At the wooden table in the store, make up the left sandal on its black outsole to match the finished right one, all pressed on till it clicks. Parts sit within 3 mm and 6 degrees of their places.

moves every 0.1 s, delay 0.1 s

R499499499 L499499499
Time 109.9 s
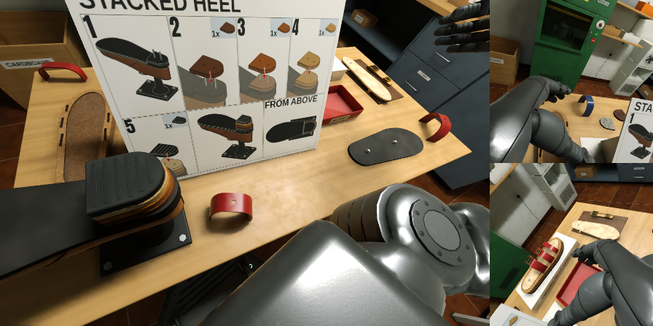C558 R588520339426552543563531571096t515488623i521606624m504606625r487607622l472604602e630547252 L425533299570555546553504415096t515512623i521394624m504394625r487393622l472396602e390577220 E462548

R500496498 L500496499
R500491498e501489493 L500490498e500490495
R501483497501500500500e503478488 L501483497501500500500e502481491
R501477496e505470487 L500475496e503473488
R501472496e506467490 L500473497e504470491
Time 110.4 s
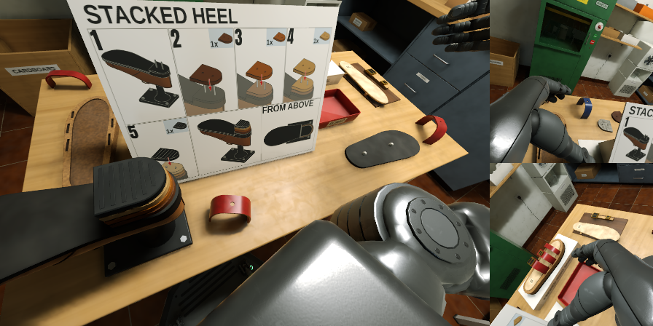C557 R586521341426551543563531571096t515488623i521606624m504606625r487607622l472604602e629545252 L423532301569555547553505416096t515512623i521394624m504394625r487393622l472396602e388576220 E462548

R500471499500500501500e506465493 L500471499e504468493
R499473500e506468494 L499474500e505471493
R498477500e506471495 L499478500e505475492
R498478500e506472496 L499478500e505476492
R498477500e505471496 L498478499e505475493
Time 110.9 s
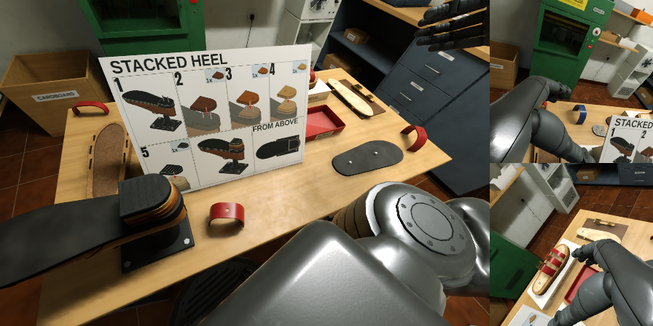C554 R581522348425551543562531572096t515488623i521606624m504606625r487607622l472604602e627543257 L418533307569555547554505416096t515512623i521394624m504394625r487393622l472396602e386576223 E462548

R499478500e505473496 L498479499e505477493
R499479500e505473497 L498481500e505477494
R498479500e505473497 L499480501e505477494
R498477500500500499500e504471497 L498479501e505476495
R498477500e504470497 L498479500e505476495
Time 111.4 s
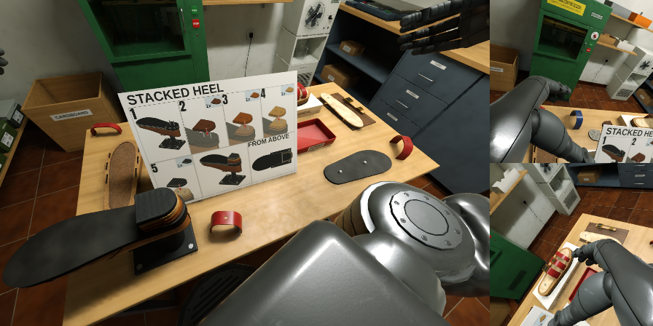C552 R576524354425551542562531572096t515488623i521606624m504606625r487607622l472604602e625542261 L413536312569555548554505416096t515512623i521394624m504394625r487393622l472396602e384577225 E462548

R498476501e504469496 L498478500e505475495
R497478501e504468496 L498479501e505475495
R497481501e503470494 L497483501e505478494
R497487501e502476494 L497490501e503485495
Re500486496 L497497501499500500500
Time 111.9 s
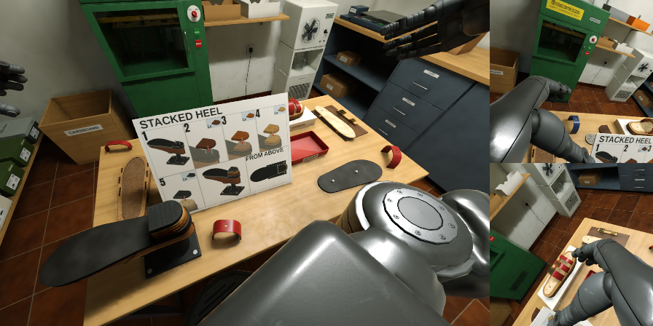C550 R572528359425551542562531572096t515488623i521606624m504606625r487607622l472604602e623540263 L409540316569555548554505416096t515512623i521394624m504394625r487393622l472396602e383579226 E462548

L498500501
hold
hold
hold
hold
hold
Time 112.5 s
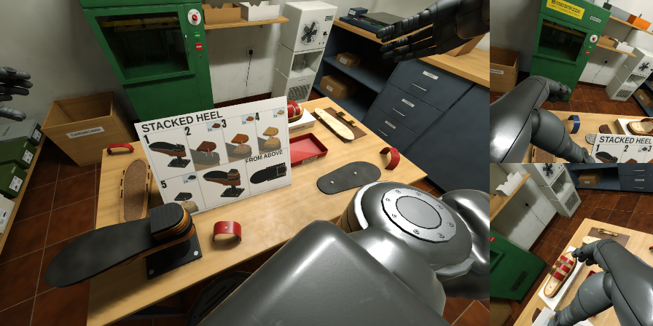C550 R572528359425551542562531572096t515488623i521606624m504606625r487607622l472604602e623540262 L409540316569555547554504416096t515512623i521394624m504394625r487393622l472396602e383579226 E462548

R498499500499500499500 Li501500500r500508501l500501501
Li502500500m501500500r500538496l502520507
R498499500500500500500 Lm502500500r502563471l505552498
Li502500500r502554450l507563471
Lr502527451l505542452
Lr501505473l502514464
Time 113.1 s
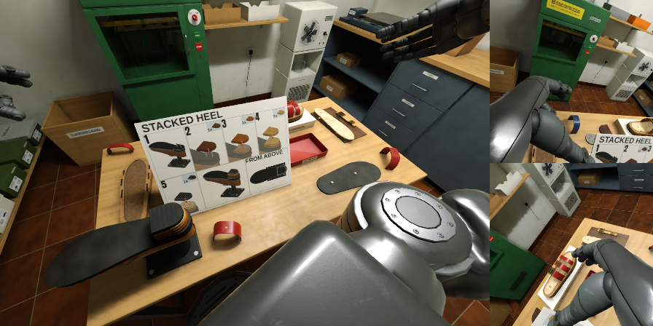C550 R572528359425552542562531572096t515488623i521606624m504606625r487607622l472604602e623540263 L409540316569555547554504416096t515512623i524395624m506394625r489459584l478458589e383579226 E462548

Ll500499482
Lr501500498l500499496
L498503500501502502500r500500498l500499497
L499509501502505506500l501500498
L500516502502507513500
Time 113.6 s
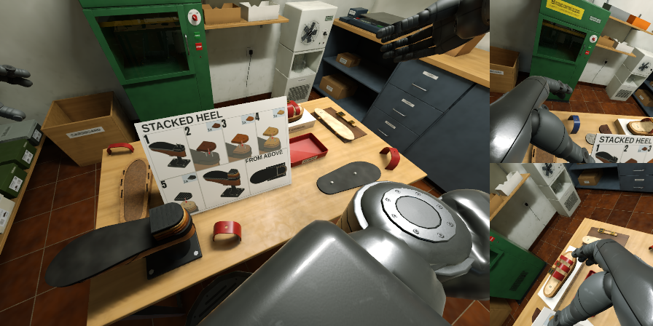C550 R572528359425552542562531572096t515488623i521606624m504606625r487607622l472604602e623540263 L409541316568556547553506415096t515512623i524395624m506394625r490460567l478461561e383580226 E462548

L501521502502509521500
L502523502502509527500
L502524502502508529500
L503522502502506530500
L503521501502506530500
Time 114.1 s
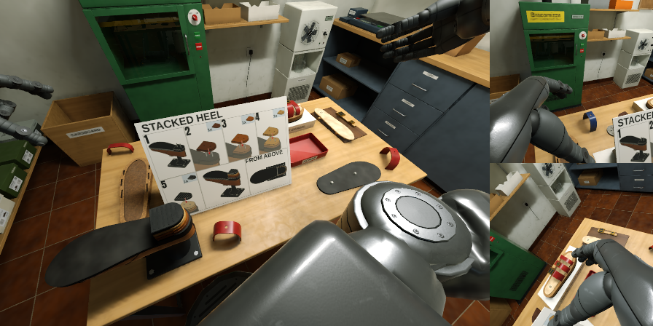C550 R572528359425552542562531572096t515488623i521606624m504606625r487607622l472604602e623540262 L409553317547579540534526409096t515512623i524395624m506394625r490460566l479461560e383580224 E462548

L504521501502506531500
L503523501502507530500
L503525502502508530500
L503527502502510529500
L504530502502513527500
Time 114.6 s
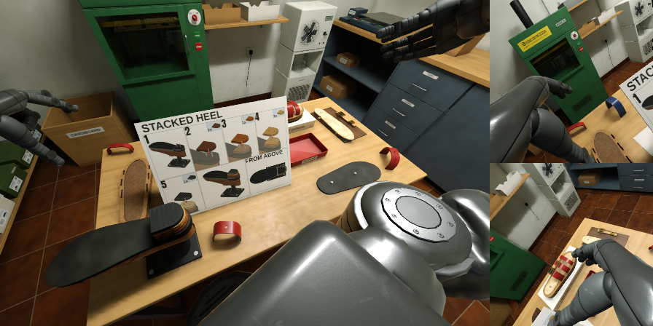C550 R572528359425551542562531572096t515488623i521606624m504606625r487607622l472604602e623540263 L410565318506592539505539408096t515512623i524395624m506394625r490460566l479461560e382580221 E462548

L503534501501516524500
L502538502500521520500
L500540503498525515500
L499541503495528509500
L499540503493530504500
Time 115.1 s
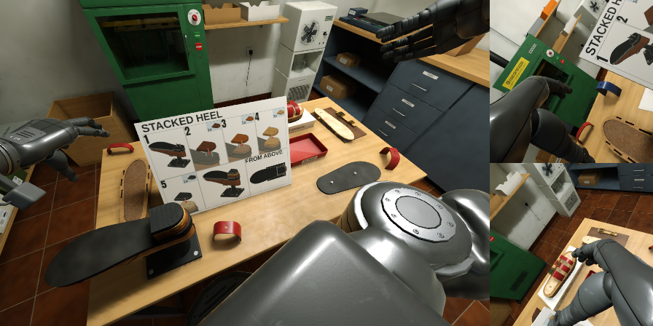C550 R572528359425552542562531572096t515488623i521606624m504606625r487607622l472604602e623540263 L411583319487590541461533414096t515512623i524395624m506394625r490460566l479461560e381583216 E462548

L499540504492530502500
L499542505492530503500
L500544504494529507500
L501546503496528511500
L501546503499525515500
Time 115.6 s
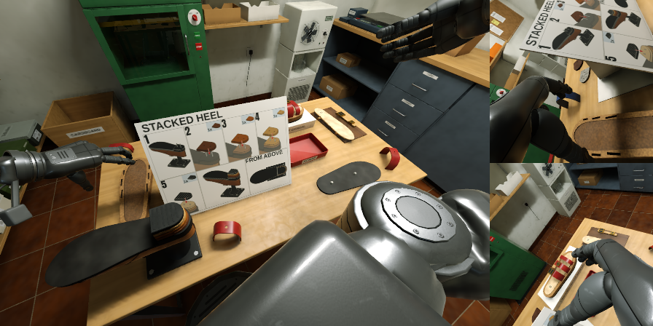C550 R572528359425552542562531572096t515488623i521606624m504606625r487607622l472604602e623540262 L412604321498595532421518441096t515512623i524395624m506394625r490460566l479461560e385586222 E462548

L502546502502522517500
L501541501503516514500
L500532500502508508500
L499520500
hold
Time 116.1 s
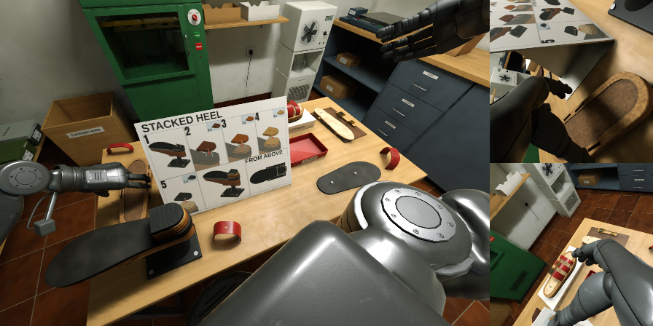C550 R572528359425552542562531572096t515488623i521606624m504606625r487607622l472604602e623540262 L412624322488593535406500466096t515512623i524395624m506394625r490460566l479461560e388591224 E462548

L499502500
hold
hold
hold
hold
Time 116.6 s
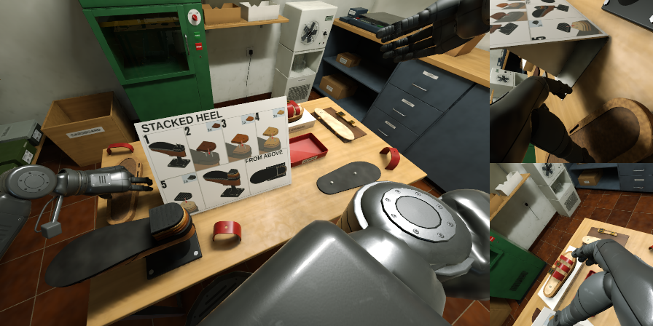C550 R572528359425552542562531572096t515488623i521606624m504606625r487607622l472604602e623540262 L412625322487593535406500466096t515512623i524395624m506394625r490460566l479461560e388591224 E462548

L498499500
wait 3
L495495500
L490492501500501500500
L481494503
L476501504500502500500
L477504504
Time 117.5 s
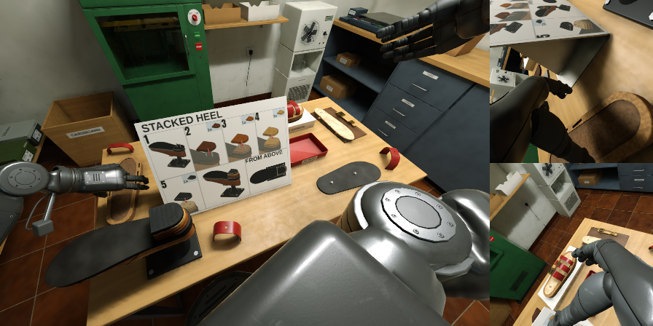C550 R572528359425551542562531572096t515488623i521606624m504606625r487607622l472604602e623540262 L407623322488593535406500467096t515512623i524395624m506394625r490460566l479461560e387589225 E462548

L483505503
L491503502
hold
hold
hold
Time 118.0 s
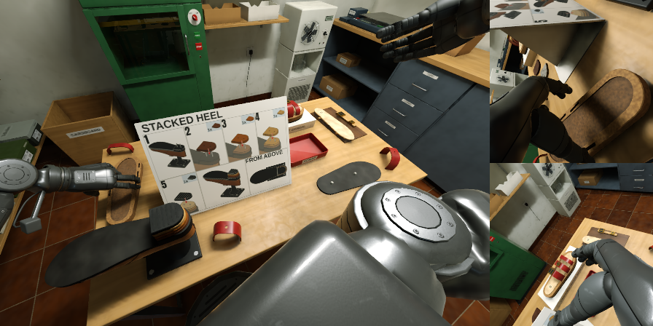C550 R572528359425552542562531572096t515488623i521606624m504606625r487607622l472604602e623540262 L402625323488593536405500468096t515512623i524395624m506394625r490460566l479461560e388589226 E462548

L499509499500501500500
L499517500
L500521500
L500517500
L500512500
hold
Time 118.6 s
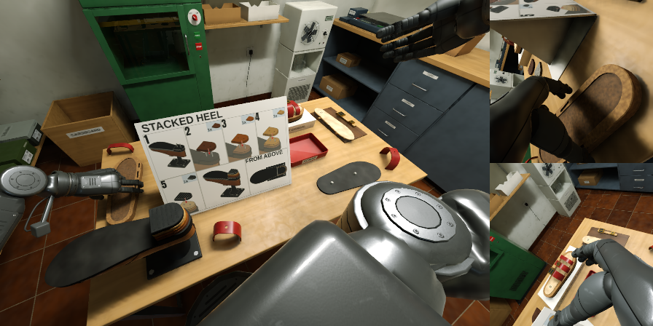C550 R572528359425552542562531572096t515488623i521606624m504606625r487607622l472604602e623540262 L402632323488593536405500469096t515512623i524395624m506394625r490460566l479461560e390592226 E462548

hold
hold
Lt500495501i500509501m500506500
L499499500t500489501i500514501m500511500
Lt500489501i500508500m500512500
L499499500t500494500i500501500m500505500
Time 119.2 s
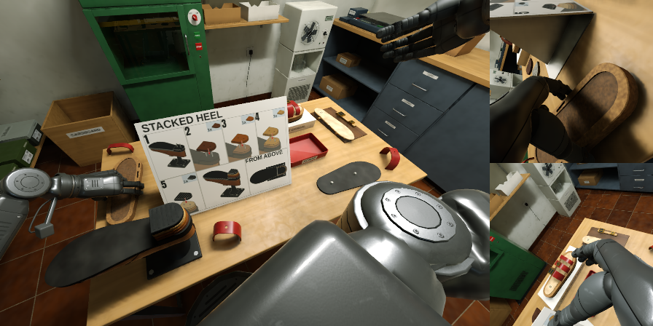C550 R572528359425552542562531572096t515488623i521606624m504606625r487607622l472604602e623540262 L402633323488593536405500469087t515505624i524405625m506402625r490460566l479461560e390592226 E462548

Lt500497501i500502500m501500500
Lt500483502i499510501m500508500r500499499l500500499
Lt501467500i499518501m500516499r500500497l500500497
Lt502455496i498523500m499522498l501500497
Lr500500497
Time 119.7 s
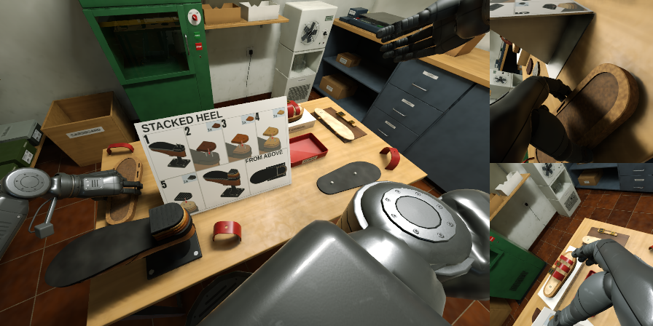C550 R572528359425552542562531572096t515488623i521606624m504606625r487607622l472604602e623540262 L402633323488593536405500469082t515502625i524406625m506404625r490460563l479461557e390592226 E462548

Li498524500m500522498r500500497l501499497
L499498500
L499496500i499524500r500500497l500500498
L499491500r500499497l500500498
L499487499
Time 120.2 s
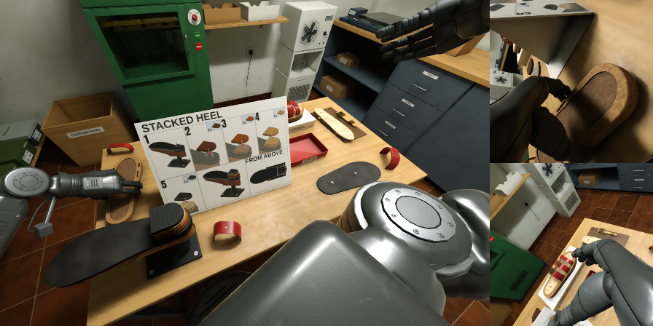C550 R572528359425552542562531572096t515488623i521606624m504606625r487607622l472604602e623540262 L402631323488593536405500469082t516501625i524406625m507404625r490460559l479461554e389591226 E462548

L499484499
L499484499t501458496m499522498r500499498l500499498
L499487500
hold
Lr499499499l500499499
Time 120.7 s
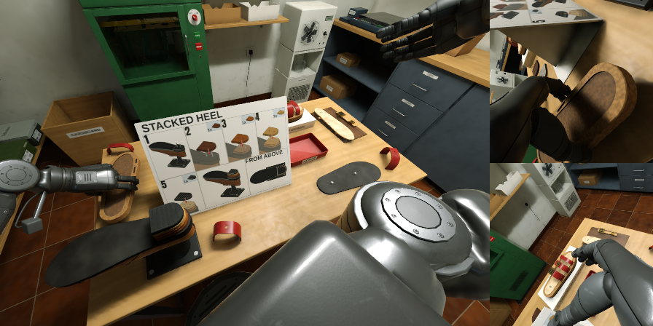C550 R572528359425552542562531572096t515488623i521606624m504606625r487607622l472604602e623540262 L402625323488593536405500469082t515501625i524406625m506404625r490459557l478459551e388589226 E462548

hold
hold
L499490500e496493500
L499478500
L499463500
L499454499
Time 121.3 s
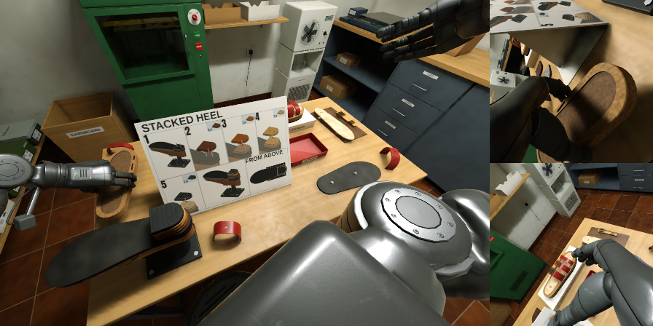C550 R572528359425552542562531572096t515488623i521606624m504606625r487607622l472604602e623540262 L402618323488593536405500469082t515501625i524406625m506404625r490458556l478459551e386585227 E462548

L499448500
L499446500
L499445500
L498445500
L498446500e496470510
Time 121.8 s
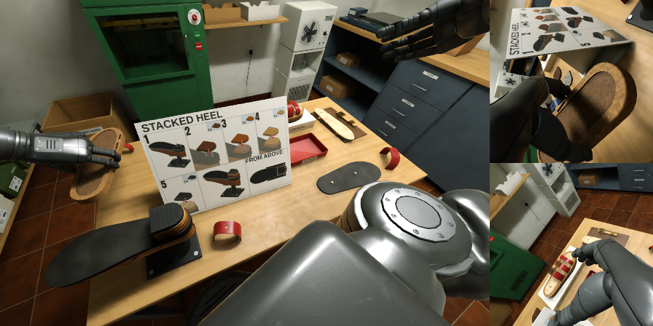C550 R572528359425552542562531572096t515488623i521606624m504606625r487607622l472604602e623540262 L402591323488593536405500469082t515501625i524406625m506404625r490458556l478459551e383574231 E462548

L498446500
L499446499
L499446499
L499447500
L499450500
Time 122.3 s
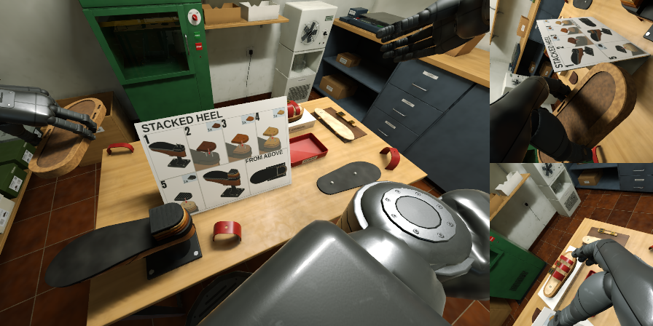C550 R572528359425552542562531572096t515488623i521606624m504606625r487607622l472604602e623540262 L402564323488593536405500468082t515501625i524406625m506404625r490458556l478459551e383558237 E462548

L499461500
L498473499
L499486499
hold
L499499500
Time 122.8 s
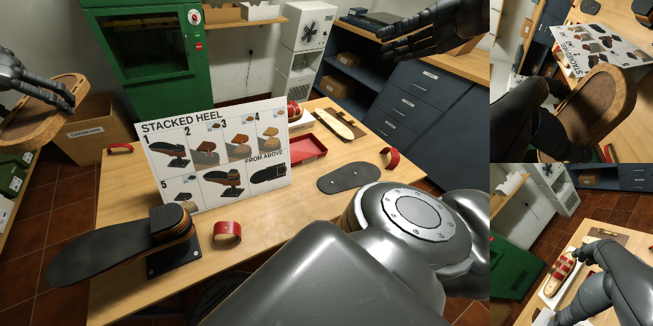C550 R572528359425552542562531572096t515488623i521606624m504606625r487607622l472604602e623540262 L402552323488593536405500468082t515501625i524406625m506404625r490458556l478459551e384551240 E462548

hold
hold
B499498500
B498494500
B495487499
B492479499
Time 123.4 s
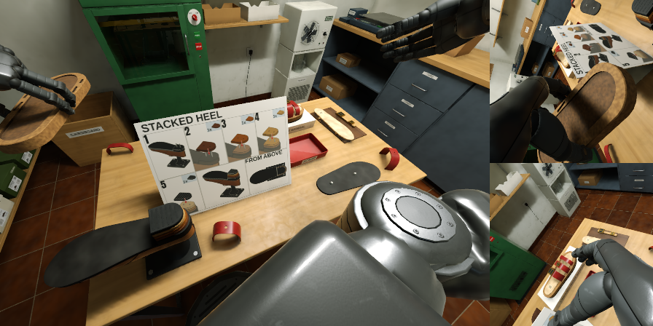C550 R572528359425552542562531572096t515488623i521606624m504606625r487607622l472604602e625540263 L402553323489593536405501468082t515501625i524406625m506404625r490458556l478459551e386551241 E462548

B489472499
B487466499
B485460498
B483455498
B481450498
